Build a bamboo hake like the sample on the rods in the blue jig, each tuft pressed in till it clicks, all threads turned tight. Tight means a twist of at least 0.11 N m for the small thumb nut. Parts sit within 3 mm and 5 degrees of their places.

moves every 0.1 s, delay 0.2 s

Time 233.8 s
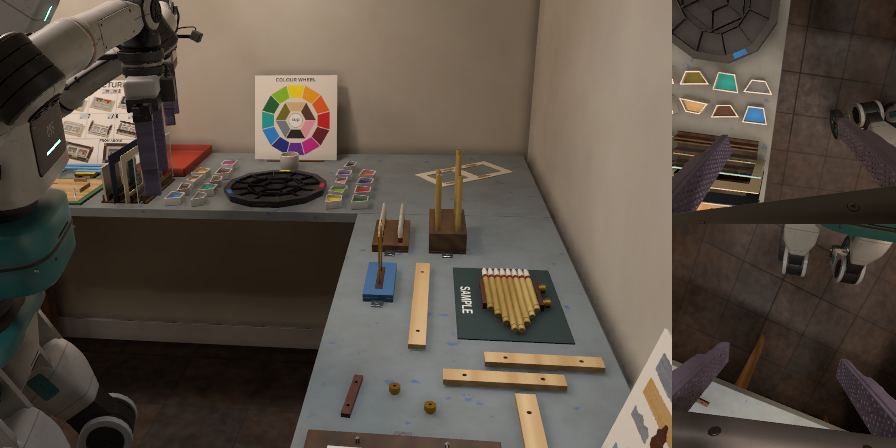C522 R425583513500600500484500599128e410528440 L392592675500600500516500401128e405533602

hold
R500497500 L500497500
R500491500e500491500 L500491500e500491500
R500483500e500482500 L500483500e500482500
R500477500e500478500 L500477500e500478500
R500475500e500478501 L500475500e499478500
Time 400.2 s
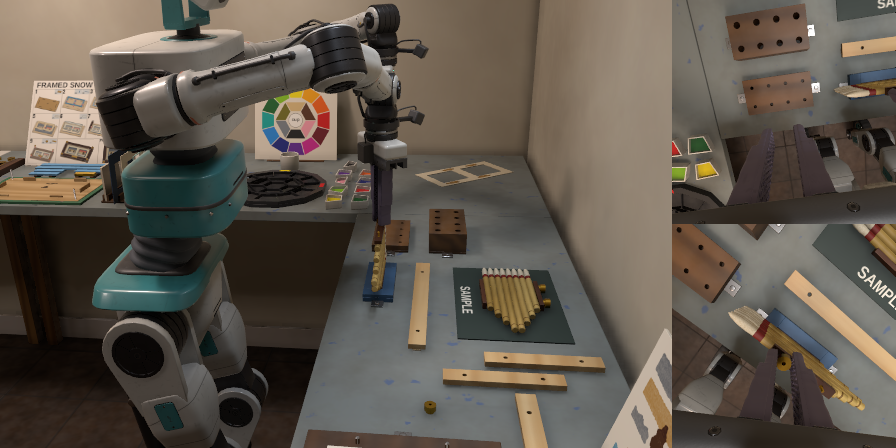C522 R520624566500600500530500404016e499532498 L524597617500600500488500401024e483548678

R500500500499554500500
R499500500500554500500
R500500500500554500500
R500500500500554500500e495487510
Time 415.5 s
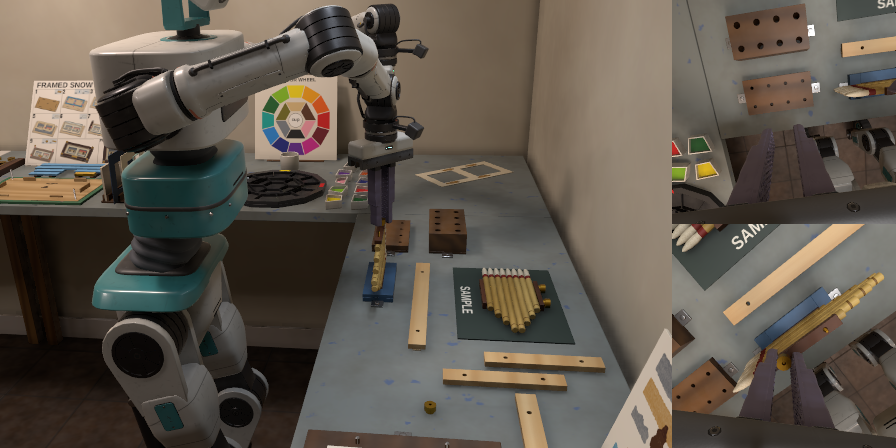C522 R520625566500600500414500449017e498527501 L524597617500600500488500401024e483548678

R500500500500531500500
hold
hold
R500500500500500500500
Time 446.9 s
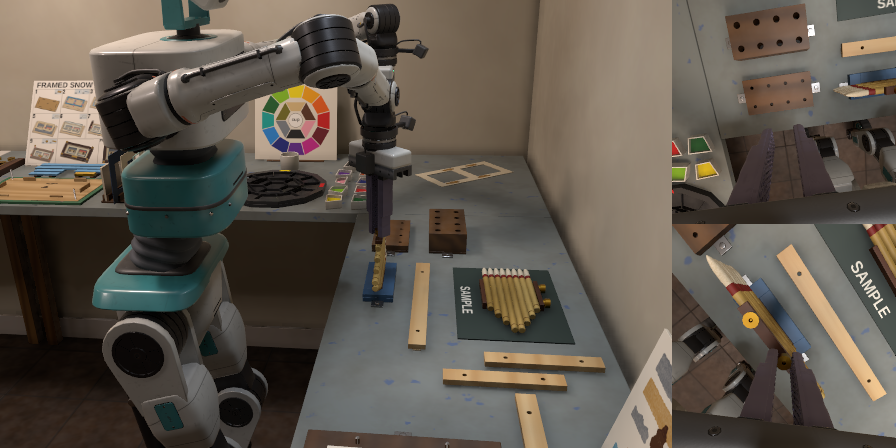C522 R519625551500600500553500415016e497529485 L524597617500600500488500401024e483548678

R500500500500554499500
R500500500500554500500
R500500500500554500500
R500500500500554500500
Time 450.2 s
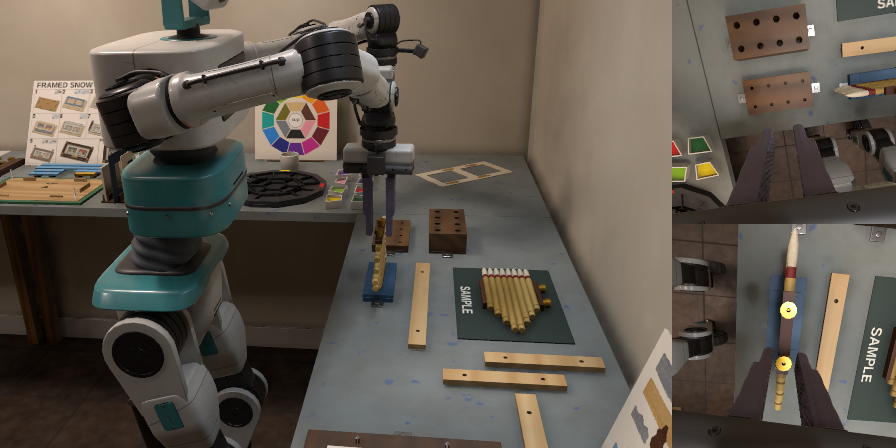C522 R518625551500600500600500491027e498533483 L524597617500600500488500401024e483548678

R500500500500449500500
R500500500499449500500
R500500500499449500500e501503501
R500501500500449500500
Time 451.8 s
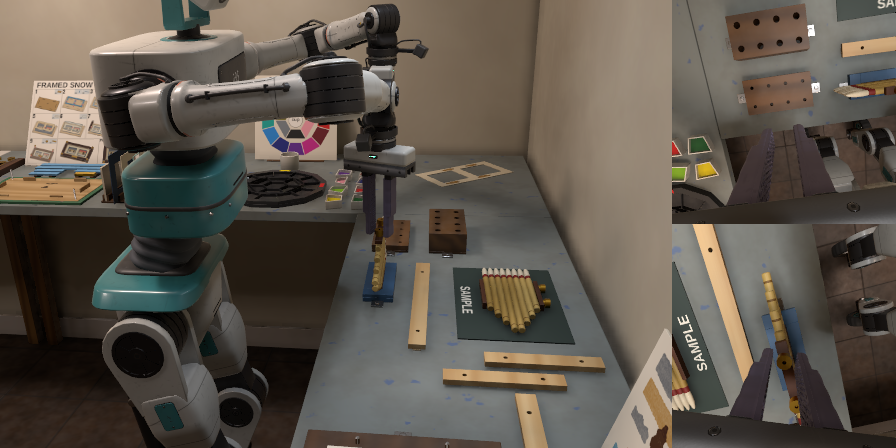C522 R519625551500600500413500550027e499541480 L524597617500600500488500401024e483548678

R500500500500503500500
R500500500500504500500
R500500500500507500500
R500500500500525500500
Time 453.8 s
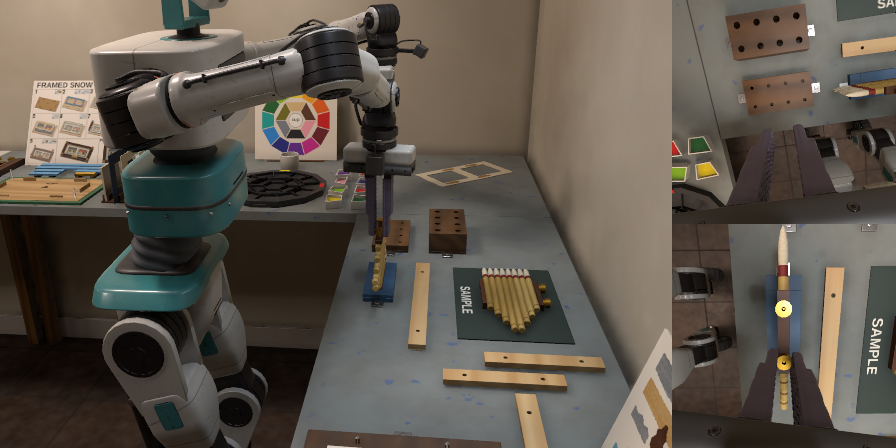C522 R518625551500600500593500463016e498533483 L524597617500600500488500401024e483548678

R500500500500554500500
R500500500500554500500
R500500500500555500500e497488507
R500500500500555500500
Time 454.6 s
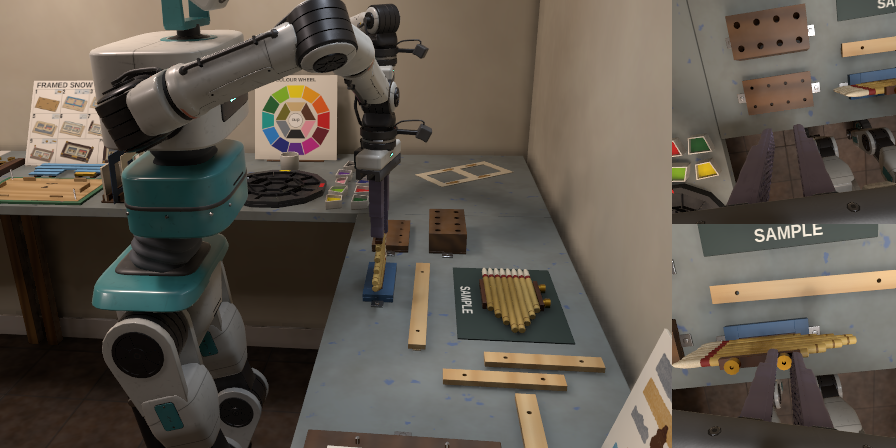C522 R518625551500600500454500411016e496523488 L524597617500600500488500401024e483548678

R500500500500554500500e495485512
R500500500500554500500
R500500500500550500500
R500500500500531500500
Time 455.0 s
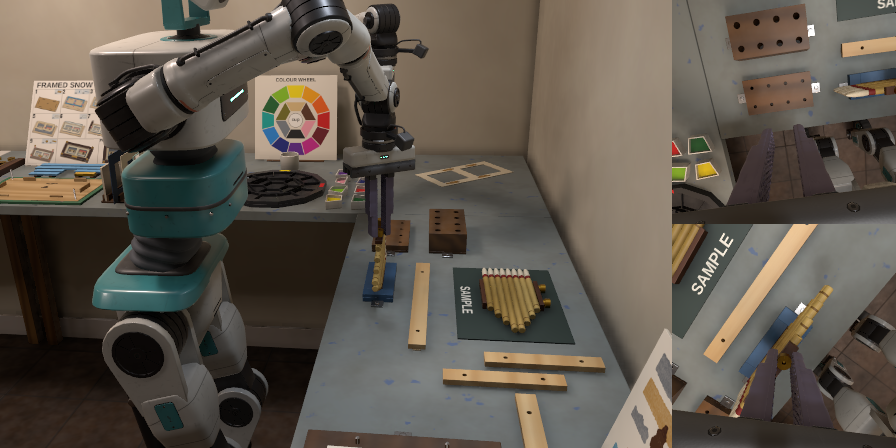C522 R518625551500600500403500474016e494518492 L524597617500600500488500401024e483548678

R500500500500511500500
hold
hold
R500500500500498500511
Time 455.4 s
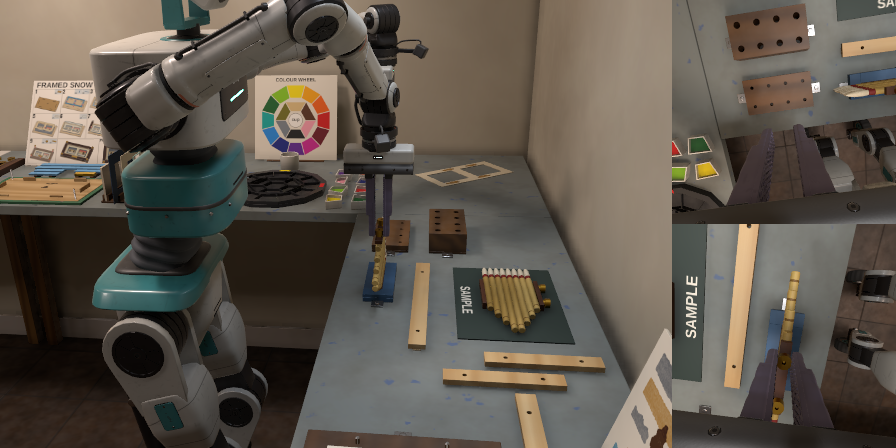C522 R518625551500600500401500513016e492514495 L524597617500600500488500401024e483548678

R500500500500493500500
R500500500500476500500
R500500500500458500500
R500500500500451500500
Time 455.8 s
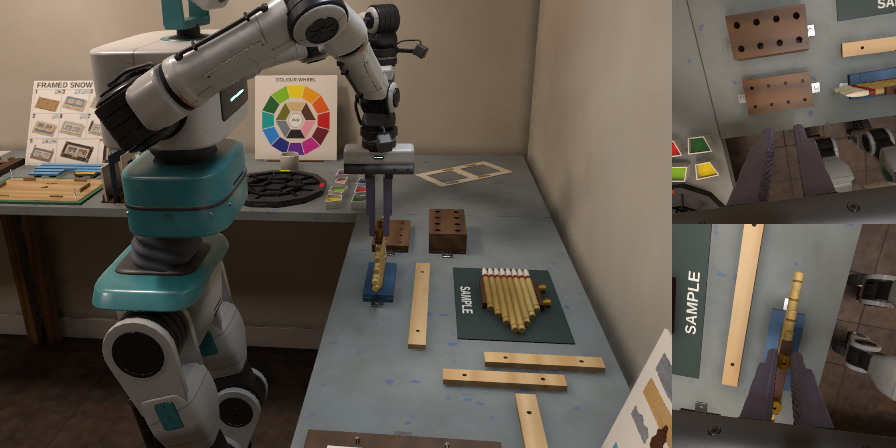C522 R518625551500600500400500503016e492515495 L524597617500600500488500401024e483548678

R500500500500450500500
R501500500500449499500
R500500500500449499500
R500500500499449500500
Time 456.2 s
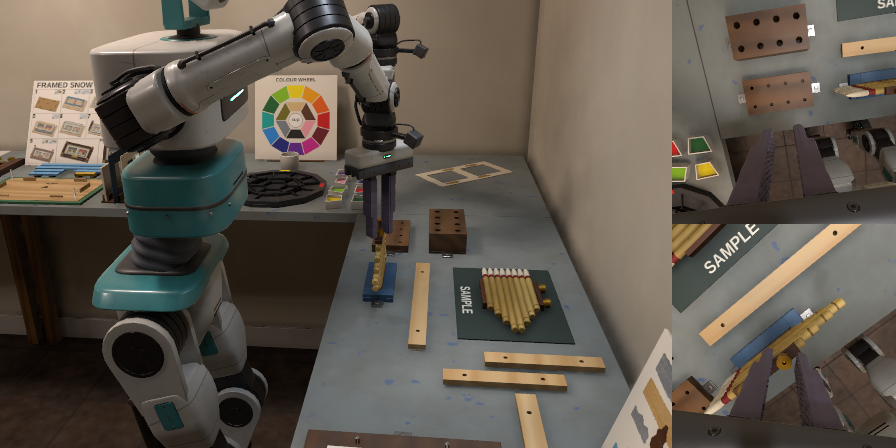C522 R518625551500600500425500434027e495520490 L524597617500600500488500401024e483548678

R500500500499449500500
R500500500500449500500
R500500500500449500500
R500500500500449500500e502508496
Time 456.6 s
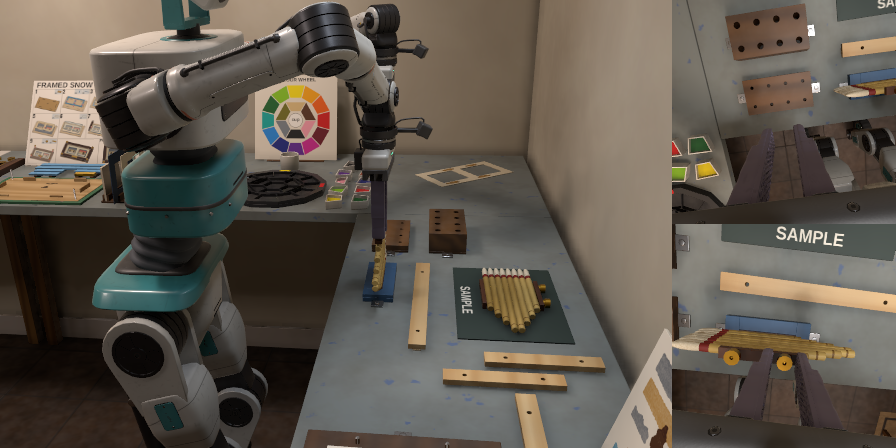C522 R519625551500600500493500400027e496525487 L524597617500600500488500401024e483548678

R500501500500449500500
R500500500500450500500
R500500500500450500500
R500500500500449500500
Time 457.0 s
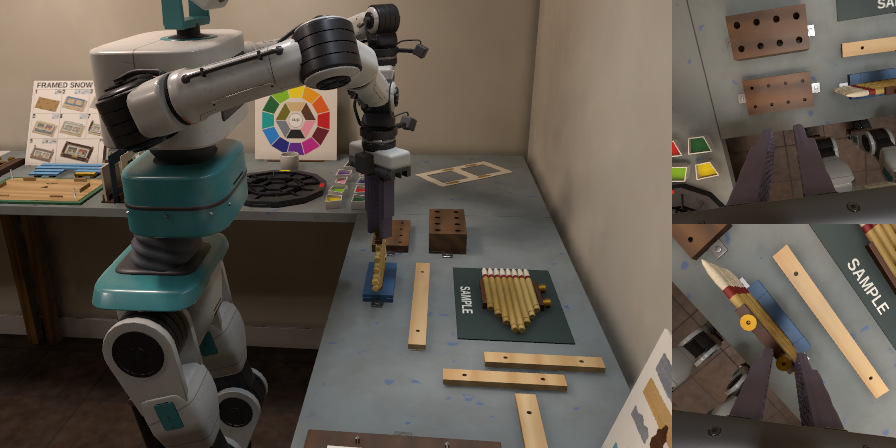C522 R519625551501600500566500425027e497529485 L524597617500600500488500401024e483548678

R499500500499449500500e501506498
R500500500499449500500
R500500500500449500500
R500500500500449500500
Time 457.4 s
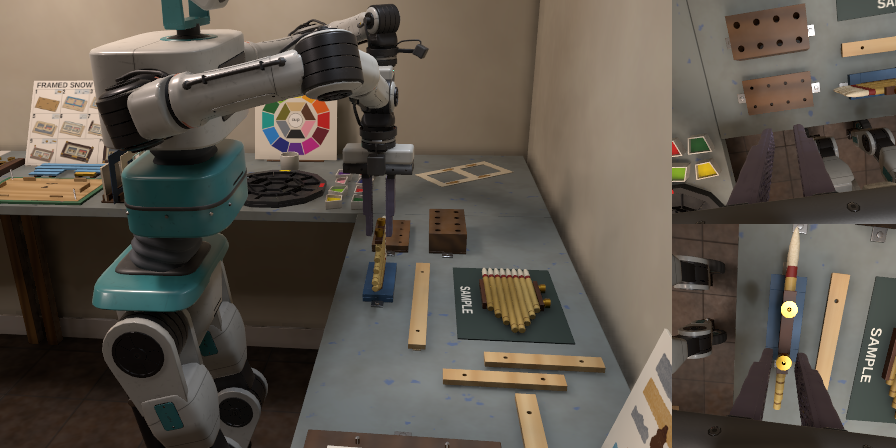C522 R518625551501600500600499493027e498533483 L524597617500600500488500401024e483548678

R500501500500449500500e501504500
R500500501500449500500
R500500500499449500500
R500500500499449500500
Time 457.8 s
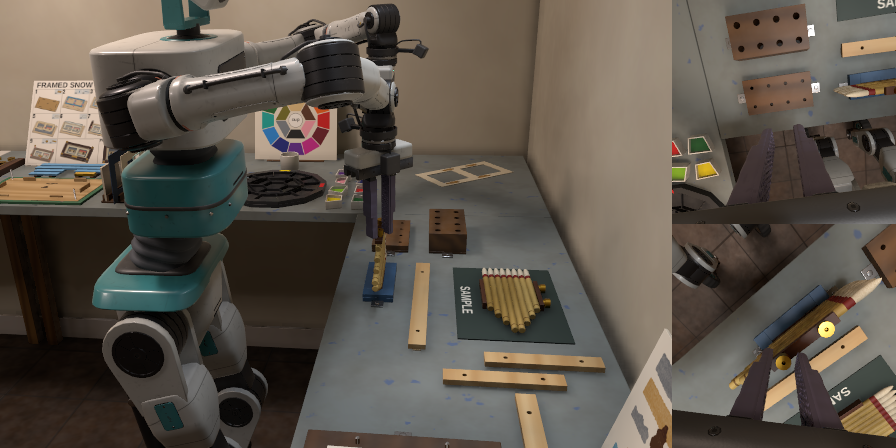C522 R519625551501600500576499565027e498536482 L524597617500600500488500401024e483548678

R500500500500449500500
R500500500500449500500
R500501500499449500500
R500500500499449500500e500501500
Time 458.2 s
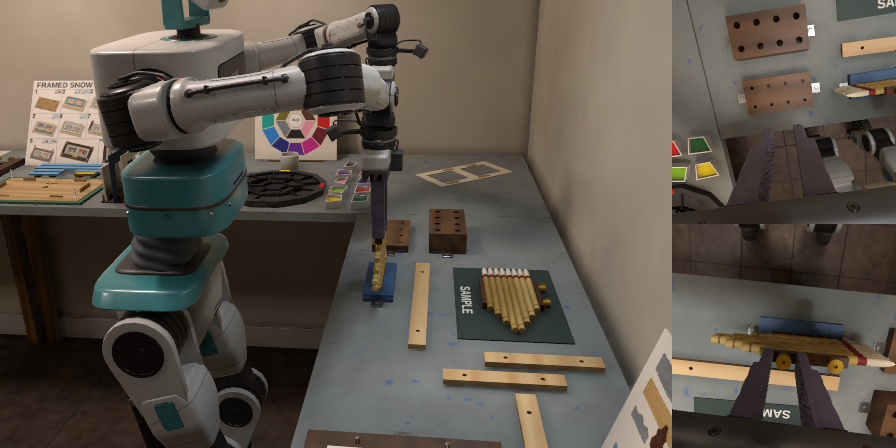C522 R518625551500600500508499600027e499539481 L524597617500600500488500401024e483548678

R500500500500449500500
R500500500500449500500
R500500500499453500500
R500500500499471500500
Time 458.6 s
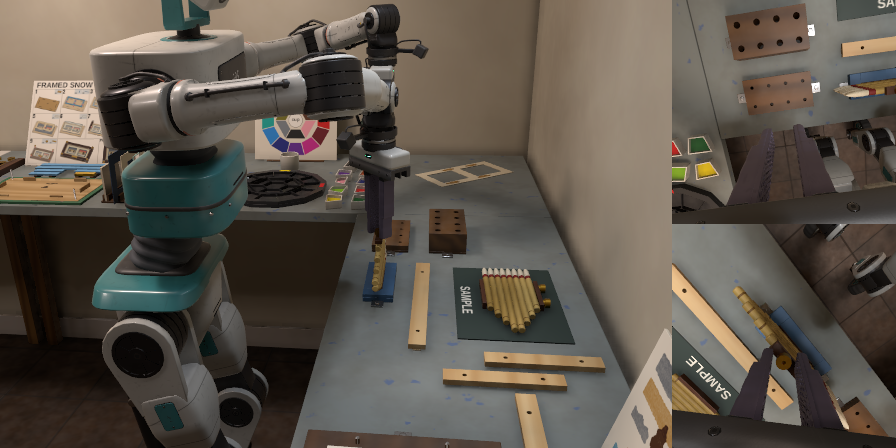C522 R519625551500600500435500576027e499540481 L524597617500600500488500401024e483548678

R500500500500490500500
hold
hold
R500500500500502500473
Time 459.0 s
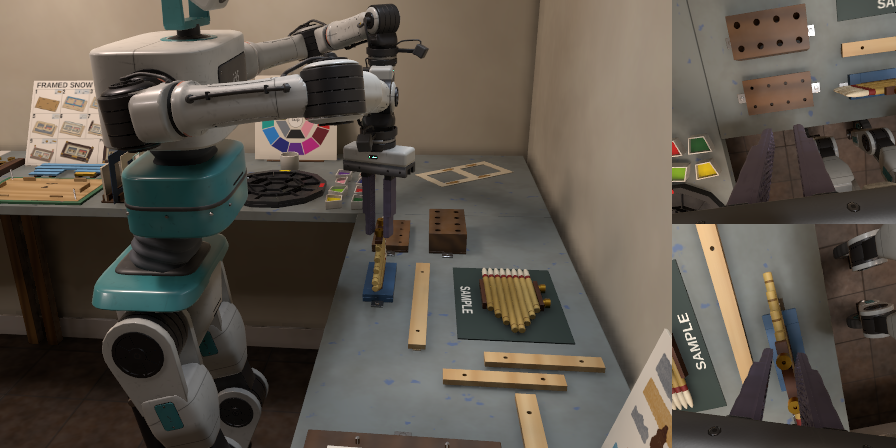C522 R518625551500600500412500548027e499542480 L524597617500600500488500401024e483548678

R500500500500503500500
R500500500500504500500
R500500500500507500500
R500500500500525500500
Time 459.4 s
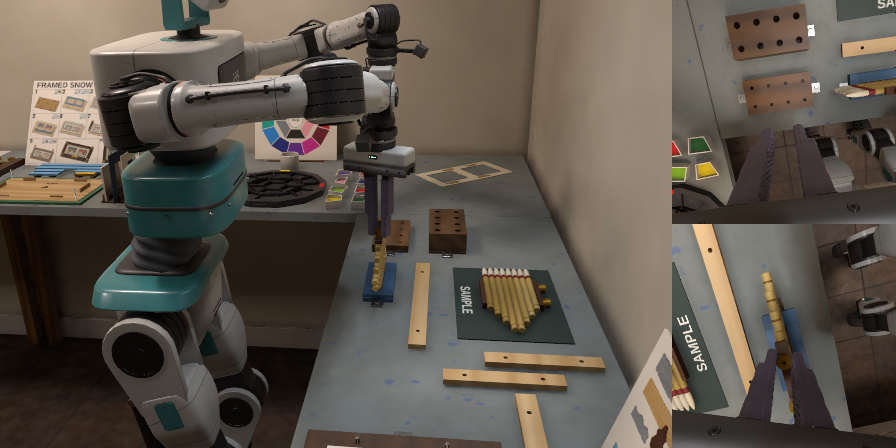C522 R518625551500600500414500551017e499542480 L524597617500600500488500401024e483548678

R500500500500545500500e500495502
R500500500500553500500
R500500500500554500500
R500500500500554500500e499493501
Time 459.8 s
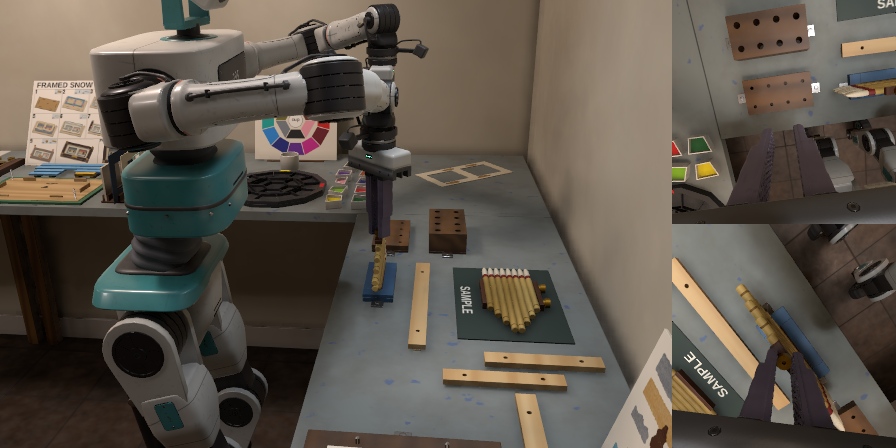C522 R518625551500600500447500585017e499541481 L524597617500600500488500401024e483548678

R500500500500554500500
R500500500500554500500
R500500500501554500500
R500500500501554499500
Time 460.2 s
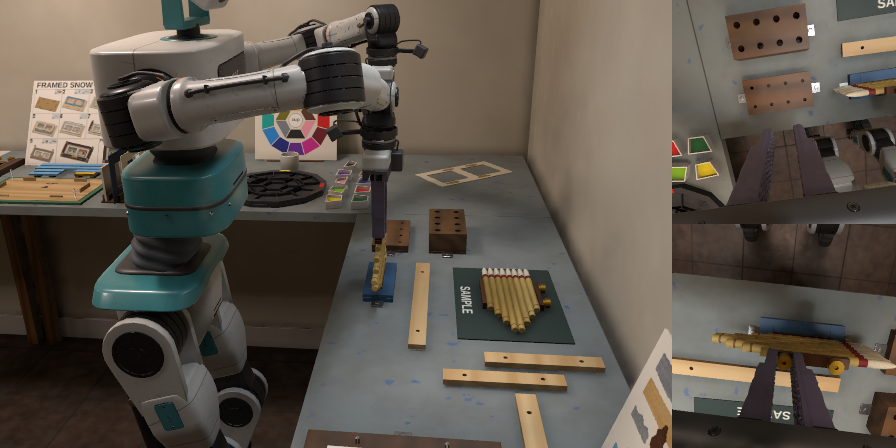C522 R518625551500600500527500596017e499538481 L524597617500600500488500401024e483548678

R501500501500554500500e499491503
R501500501500554500500
R500500500500554500500
R500500500501554499500
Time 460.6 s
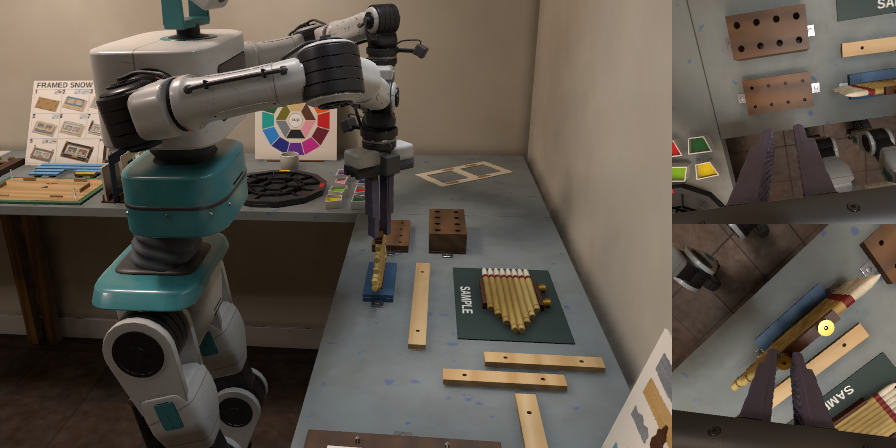C522 R519625551500600500589500545017e499536482 L524597617500600500488500401024e483548678

R500500500501555499500
R500500500500555500500e498490504
R500500500500554500500
R500500500500554500500
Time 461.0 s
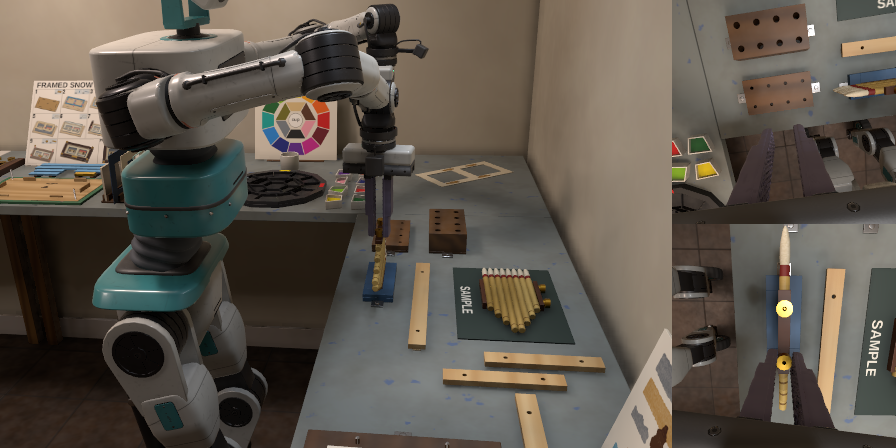C522 R518625551500600500593500464017e498533483 L524597617500600500488500401024e483548678

R500500500500554500500
R500500500500554500500
R500500500500554500500e497487506
R500500500500554500500
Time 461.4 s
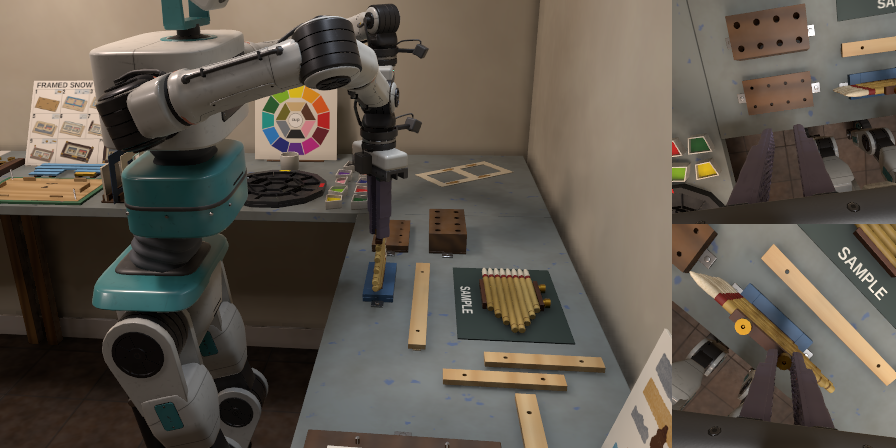C522 R518625551500600500537500407017e497529485 L524597617500600500488500401024e483548678

R500500500500554500500
R500500500500555500500
R500500500500555500500
R500500500500554500500
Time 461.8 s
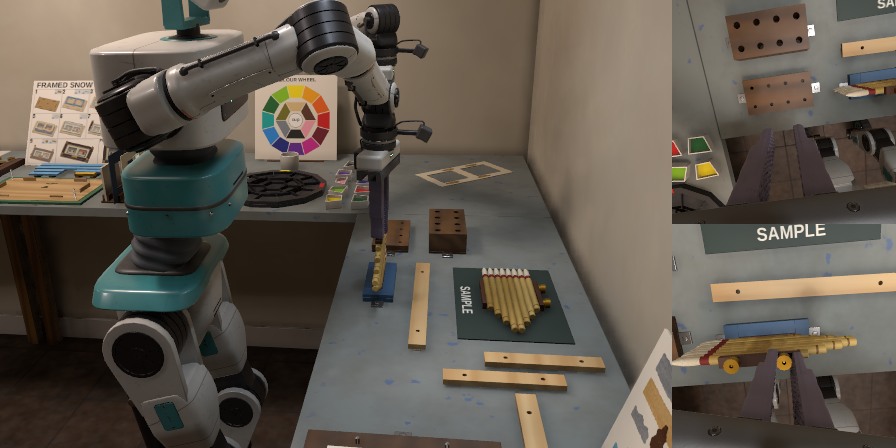C522 R518625551500600500456500410017e496524488 L524597617500600500488500401024e483548678

R500500500500554500500
R500500500500554500500
R500500500500550500500
R500500500500531500500
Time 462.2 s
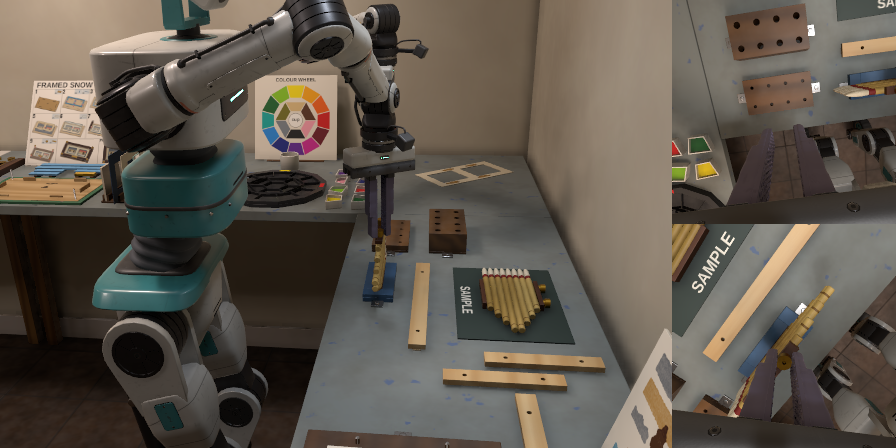C522 R518625551500600500404500473017e494519491 L524597617500600500488500401024e483548678

hold
R500500500500502500500
hold
hold
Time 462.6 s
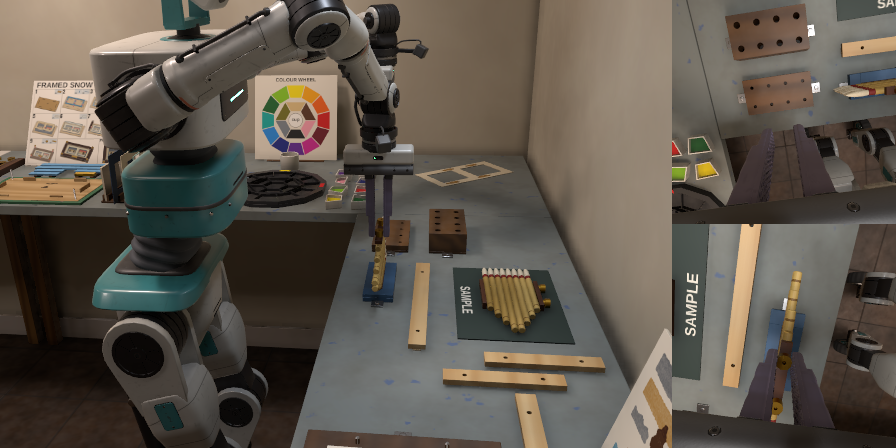C522 R518625551500600500401500510017e493516494 L524597617500600500488500401024e483548678

R501500500500498500510
R501500500500493500500
R500500500500476500500
R500500500499458500500
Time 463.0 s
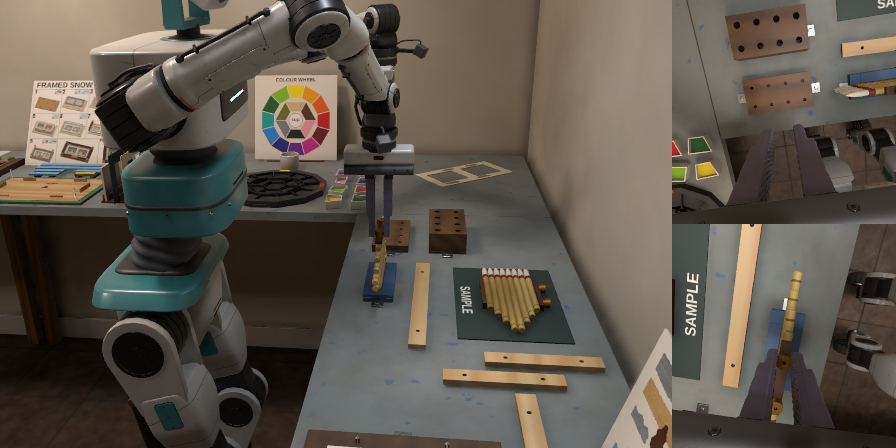C522 R518625551500600500400500508017e493516494 L524597617500600500488500401024e483548678

R500500500499451500500
R500500500500450500500
R500500500500449500500e502508492
R500500500500449500500
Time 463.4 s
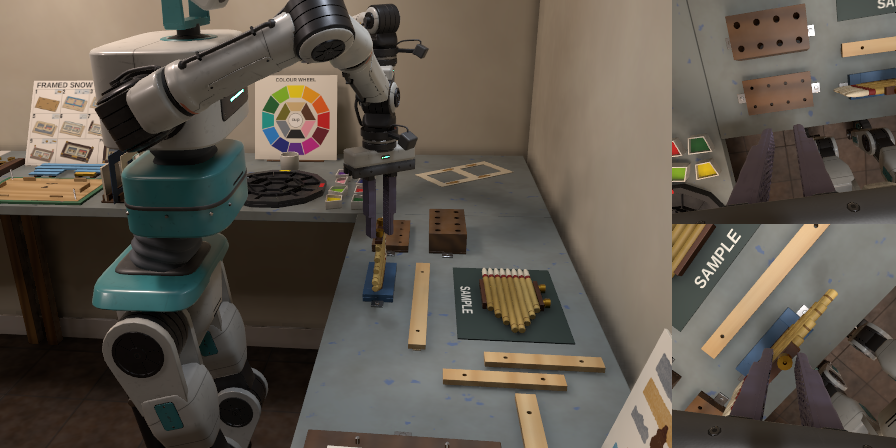C522 R519625551500600500414500449027e495520491 L524597617500600500488500401024e483548678

R500499500500450500500
R500500500500450500500
R500500500500449500500
R500501500500449500500
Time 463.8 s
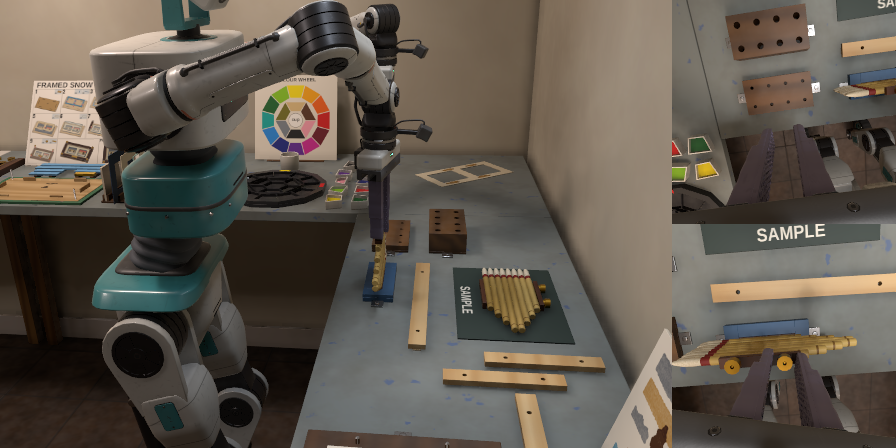C522 R519625551500600500475500403027e496525488 L524597617500600500488500401024e483548678

R500500500500449500500
R500500500500450500500e501506496
R500500500500450500500
R499500500500449500500
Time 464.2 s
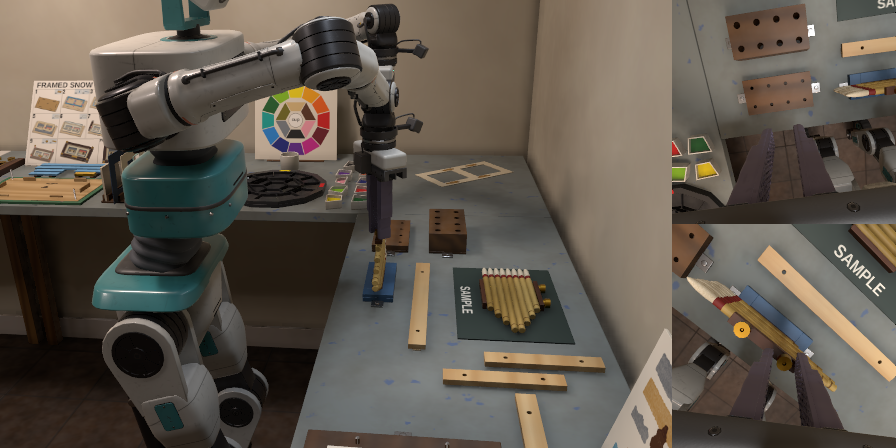C522 R519625551500600500551500414027e497529485 L524597617500600500488500401024e483548678

R500500500500449500500
R500500500500449500500
R500501500500450500500e501505498
R500500500500450500500
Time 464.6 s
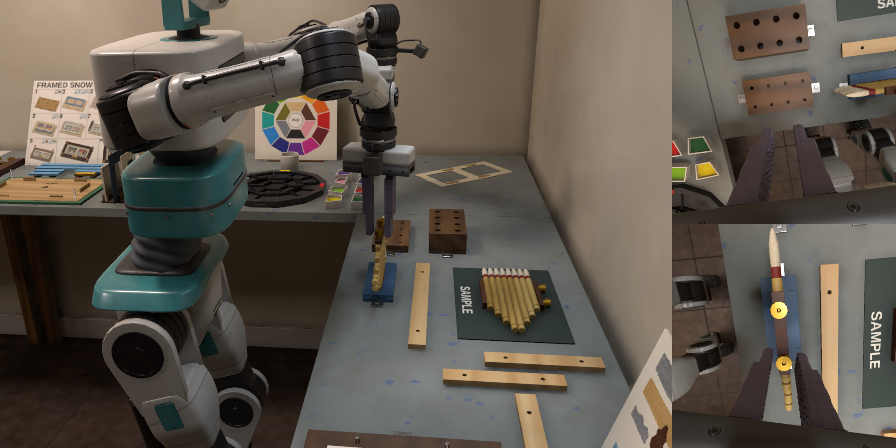C522 R518625551500600500597500474027e498533483 L524597617500600500488500401024e483548678

R500500500499449500500
R500500500499449500500
R500500500500449500500
R500500500500450500500
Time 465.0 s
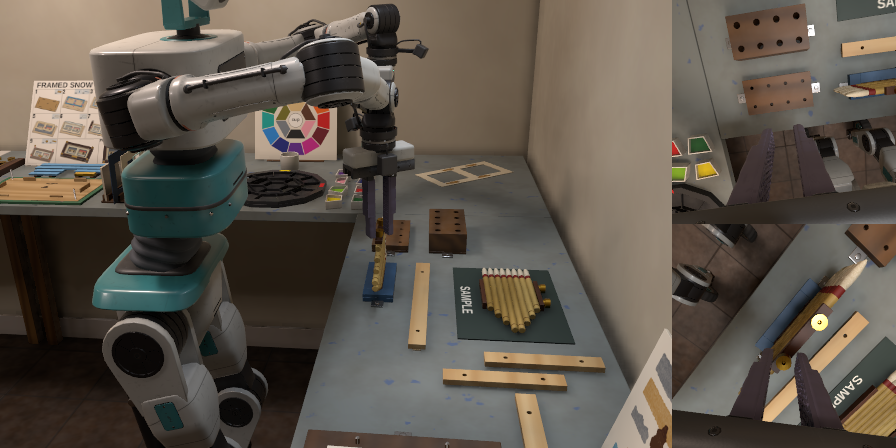C522 R518625551501600500587500549027e498535482 L524597617500600500488500401024e483548678

R500500500500450500500e501504501
R500500500499449500500
R500500500499449500500
R500500500500449500500
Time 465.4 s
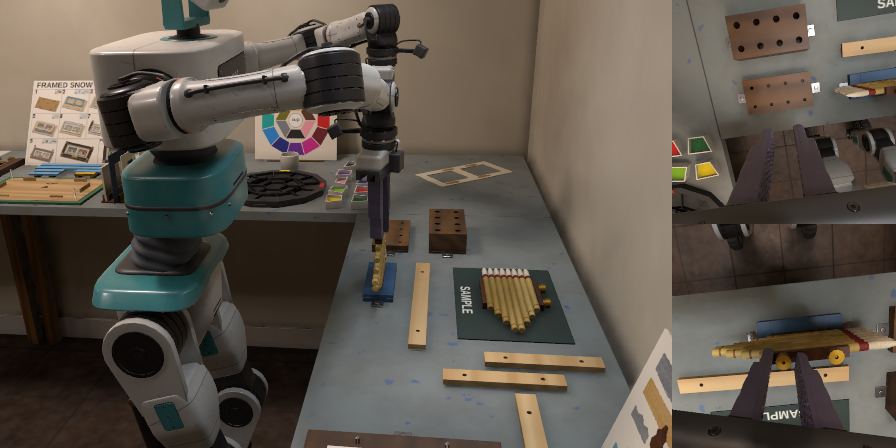C522 R519625551500600500527500596027e499538481 L524597617500600500488500401024e483548678

R500500500500449500500
R500500500500449500500e500502499
R500501500499450500500
R500500500499453500500
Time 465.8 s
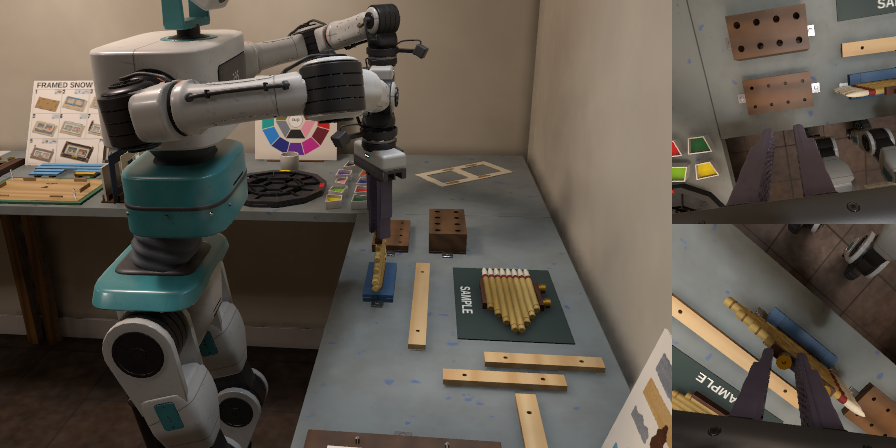C522 R518625551500600500451500587027e499541480 L524597617500600500488500401024e483548678

R500500500500471500500
R500500500500490500500
R500500500
hold
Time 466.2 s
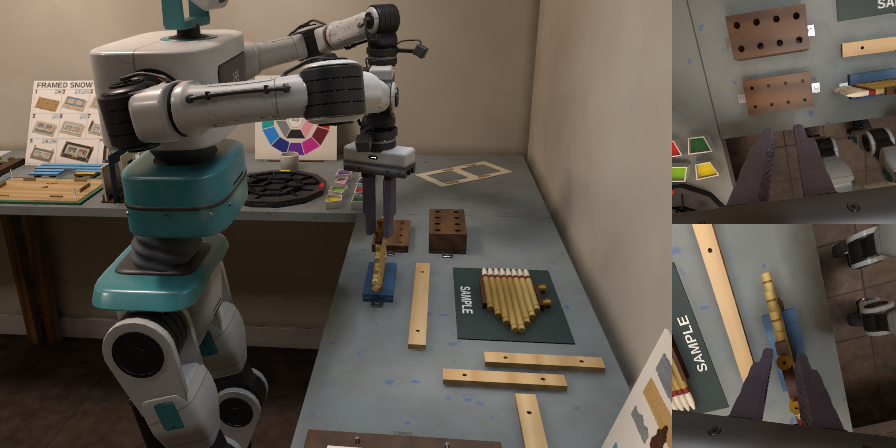C522 R519625551500600500413500549027e499542480 L524597617500600500488500401024e483548678

R500500500500501500473
R500500500500502500500
R500500500500503500500
R500500500500504500500
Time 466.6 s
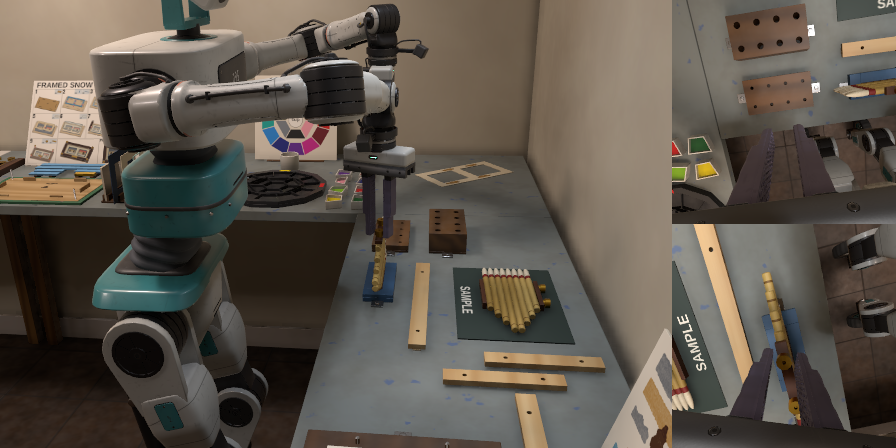C522 R518625551500600500413500549027e499542480 L524597617500600500488500401024e483548678

R500500500500507500500
R500500500500524500500
R500500500500544500500
R500500500500552500500e499493500
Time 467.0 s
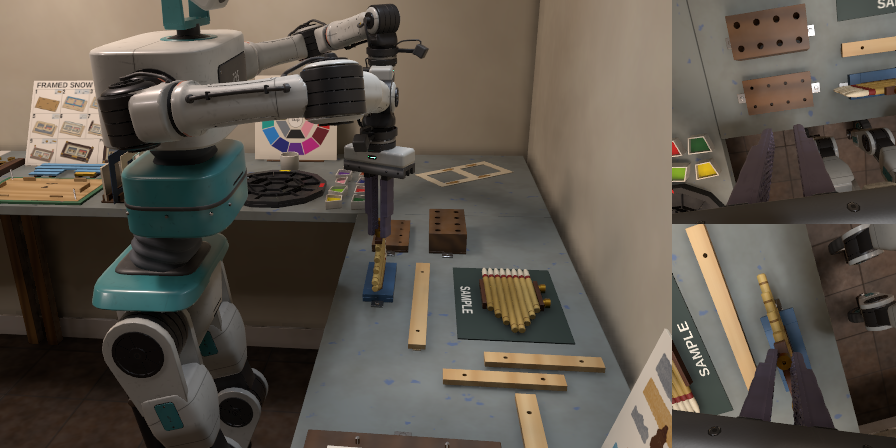C522 R518625551500600500419500559017e499542480 L524597617500600500488500401024e483548678

R500500500500553500500
R500500500500554500500
R500500500500554500500
R500500500500553500500
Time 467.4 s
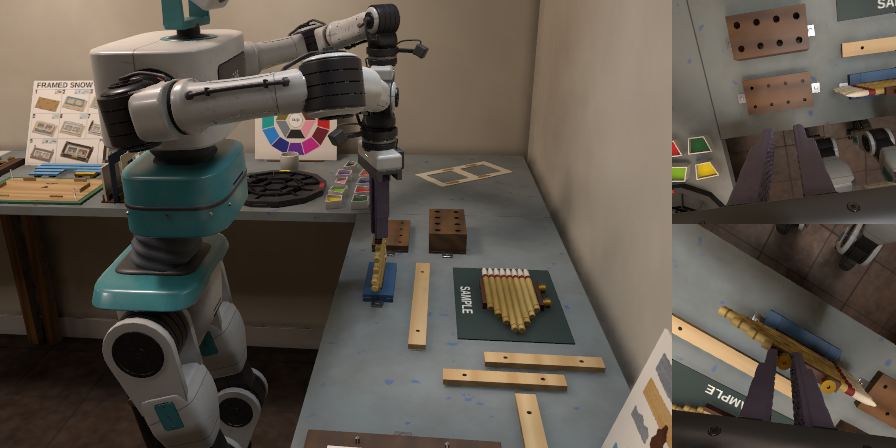C522 R518625551500600500485500599017e499540481 L524597617500600500488500401024e483548678

R500500500500553499500e499492502
R500500500500554499500
R500500501501554500500
R501500501501554500500
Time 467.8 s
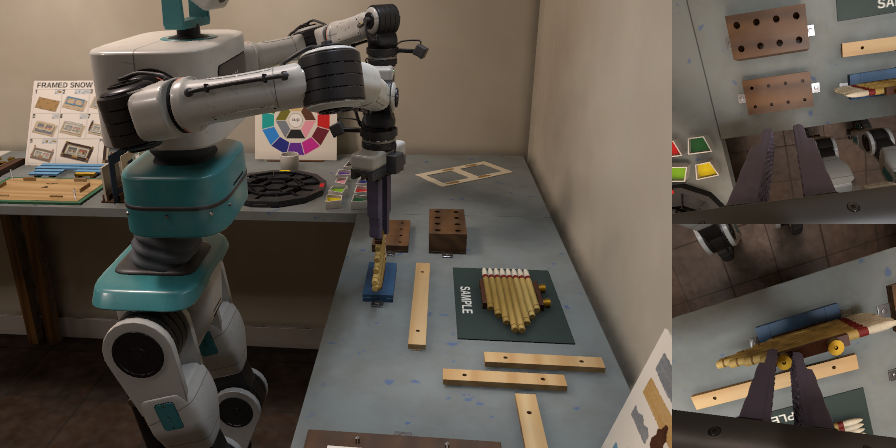C522 R518625551500600500562500578017e499538482 L524597617500600500488500401024e483548678

R501500500500554500500e499491503
R500500500500553500500
R500500500500553499500
R500500500500554499500
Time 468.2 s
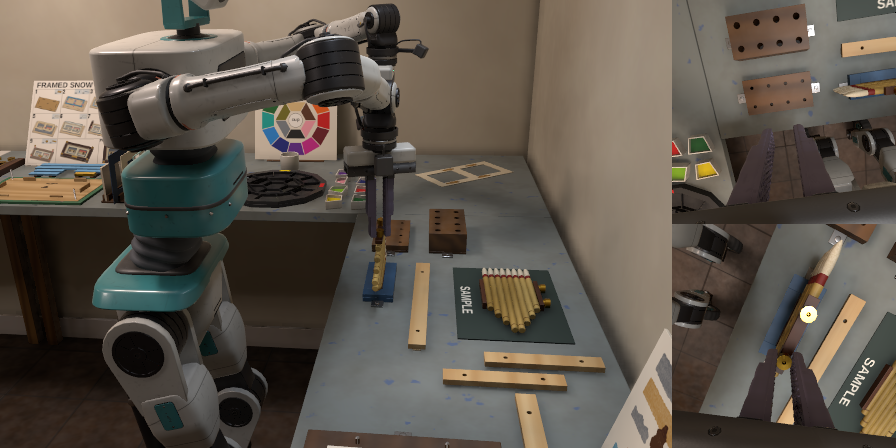C522 R518625551500600500600500507017e498535483 L524597617500600500488500401024e483548678

R501500500500554500500
R501500500500553500500e498489505
R500500500500553499500
R500500500500554499500
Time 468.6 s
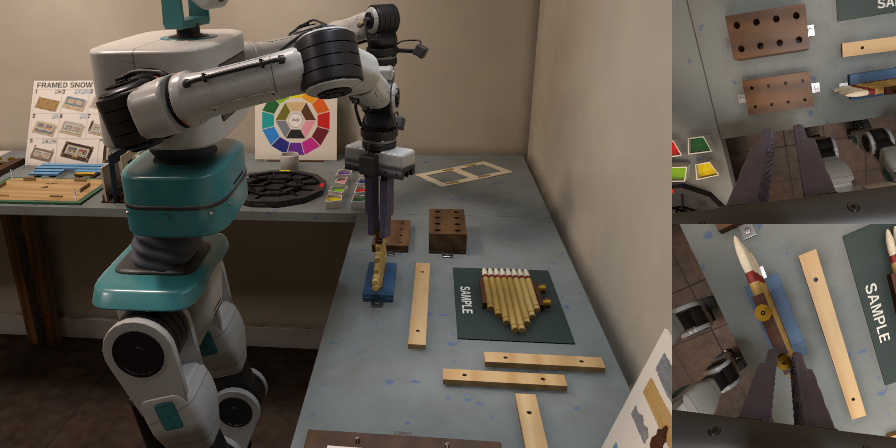C522 R518625551499600500573501432017e498532484 L524597617500600500488500401024e483548678

R500500500500554500500
R501500500500554500500
R500500500500554500500
R500500500500554500500e496487508
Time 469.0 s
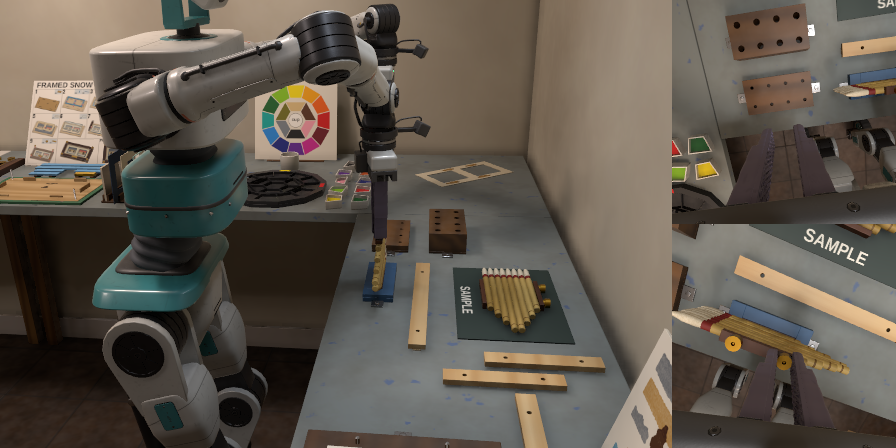C522 R518625551500600500500500400017e497528486 L524597617500600500488500401024e483548678

R500500500500554500500
R500499500500554500500
R500499501500554500500
R500500501500554500500
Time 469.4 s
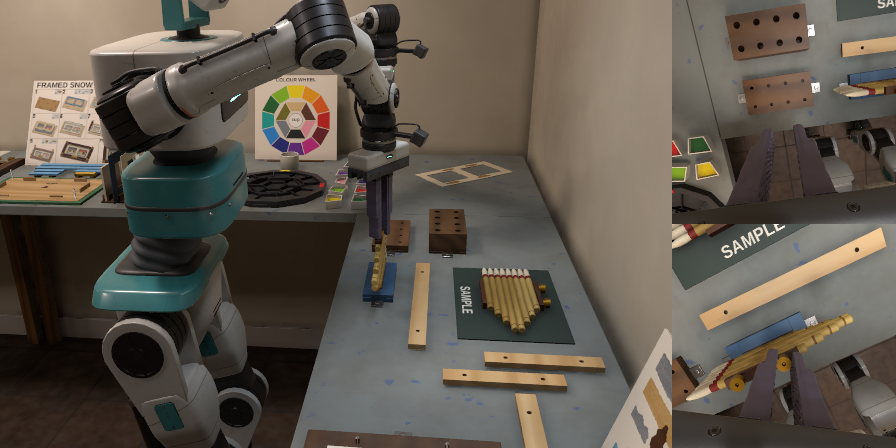C522 R519625551500600500427500432016e495523489 L524597617500600500488500401024e483548678

R500500500500551500500
R500500500500532500500
hold
R500499500
